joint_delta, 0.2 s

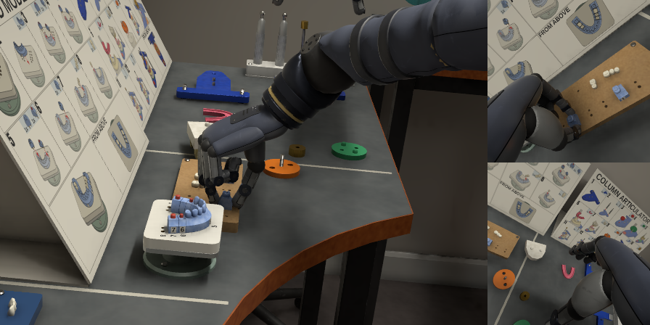R joints 119 11 -79 103 -95 101 -89, 439 49 241, 0 0 -100, 100 0 0, 96, tips 15 -12 123, 21 106 124, 4 106 125, -13 107 122, -28 104 102. L joints -41 121 31 124 60 -52 81, 510 298 29, 3 1 -100, -99 -15 -3, 6, tips 15 -30 124, 16 -59 126, 7 -44 68, -10 -40 60, -21 -39 55. Torso joints 569. Camera 361 1225 472, 13 -91 -39, -98 -17 9

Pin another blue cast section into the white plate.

R500500500499500500500500 L499501500499500500500494t500493498i501509498m500500497r500499498l500499498
